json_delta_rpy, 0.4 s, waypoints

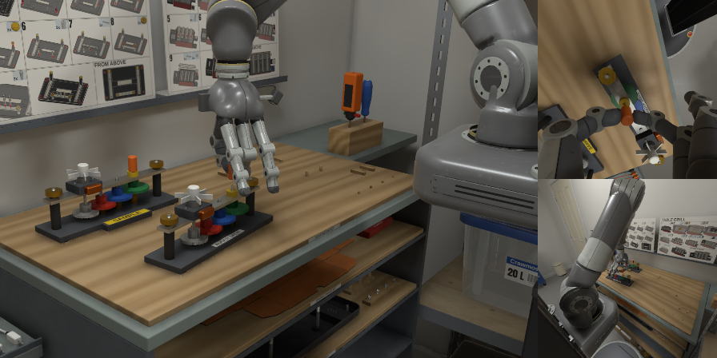R 493 182 1010, -6 3 -100, -88 47 7, 14, tips 0 -21 157, 30 100 173, 0 17 160, -30 111 168. Base. Camera -183 1071 1375, 53 -79 -32, -82 -57 4

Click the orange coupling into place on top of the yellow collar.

{"arm": {"position": {"x": 1.5, "y": -0.2, "z": -4.1}, "rotation": {"roll": 0.0, "pitch": 0.1, "yaw": 0.0}, "grip": 0.00, "thumb": {"thumb_x": 0.0, "thumb_y": 3.1, "thumb_z": -1.3}, "index": {"index_x": 0.0, "index_y": 0.1, "index_z": -0.1}, "middle": {"middle_x": 0.0, "middle_y": -4.3, "middle_z": -1.7}, "ring": {"ring_x": 0.0, "ring_y": 0.3, "ring_z": -0.8}}}
